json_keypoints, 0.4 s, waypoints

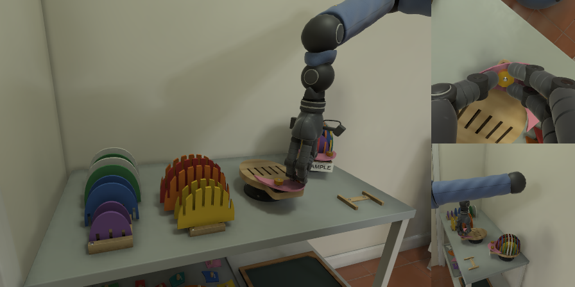R 514 -229 916, 0 0 -100, -3 100 0, 11, tips 0 -17 176, 15 15 177, -15 16 177. Camera 266 432 1216, 62 -72 -32, -75 -66 5
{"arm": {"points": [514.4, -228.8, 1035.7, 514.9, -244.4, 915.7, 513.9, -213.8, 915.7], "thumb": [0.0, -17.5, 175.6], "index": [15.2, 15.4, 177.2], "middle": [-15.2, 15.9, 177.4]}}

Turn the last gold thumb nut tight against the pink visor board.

{"arm": {"points": [511.2, -227.3, 1036.4, 504.1, -234.9, 916.5, 517.7, -220.3, 916.4], "thumb": [0.0, -0.8, 168.7], "index": [15.2, 3.7, 172.8], "middle": [-15.2, 2.3, 172.4]}}
